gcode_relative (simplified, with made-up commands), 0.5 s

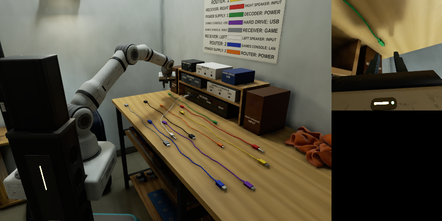R 797 -335 78, 57 5 -82, -8 100 0, 34. Base. Camera -763 -423 491, 93 6 -36, 5 -100 -3

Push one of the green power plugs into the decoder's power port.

G91 G1 X21.5 Y10.3 Z-4.6 A0.2 B-0.1 C6.9 S33.7
